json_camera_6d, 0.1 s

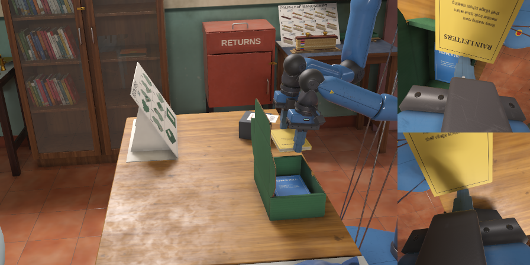R 301 -23 1653, -10 92 38, -99 -6 -11, 0. L 317 48 1490, -10 91 40, 99 5 13, 0. Base. Camera 788, -4 -91 -41
{"right": {"position": [0.301, -0.023, 1.653], "rotation": [0.082, 0.392, -0.916, -0.992, -0.061, -0.114], "gripper": 0.000}, "left": {"position": [0.317, 0.048, 1.490], "rotation": [-0.096, -0.414, 0.905, 0.990, 0.052, 0.129], "gripper": 0.000}, "base": [0.000, 0.000, 0.000]}

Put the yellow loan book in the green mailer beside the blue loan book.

{"right": {"position": [0.297, -0.004, 1.606], "rotation": [0.090, 0.359, -0.929, -0.991, -0.061, -0.119], "gripper": 0.000}, "left": {"position": [0.310, 0.060, 1.460], "rotation": [-0.087, -0.438, 0.895, 0.990, 0.064, 0.128], "gripper": 0.000}, "base": [0.000, 0.000, 0.000]}
